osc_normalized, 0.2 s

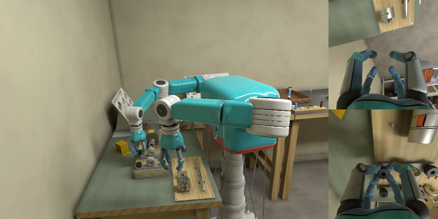R 523 2 79, 0 0 -100, -61 79 0, 21, tips 0 -17 122, 17 0 122, 0 18 122, -17 0 122. L 404 339 205, 0 0 -100, -91 -41 0, 42, tips 0 27 123, 28 0 123, 0 -27 123, -28 0 123. Base. Camera 501 958 634, -12 -93 -33, -98 16 -8

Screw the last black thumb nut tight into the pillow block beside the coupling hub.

[-0.003, 0.001, 0.005, 0.000, 0.000, 0.000, 0.90, 0.000, 0.000, 0.000, 0.000, 0.000, 0.000, 0.000, 0.000, 0.000, 0.000, 0.000, 0.006, 0.000, 0.000, 0.000, 0.000, 0.000, 0.000, 0.34, 0.000, 0.000, 0.000, 0.000, 0.000, 0.000, 0.000, 0.000, 0.000, 0.000, 0.000, 0.000, 0.000, 0.000, 0.000]
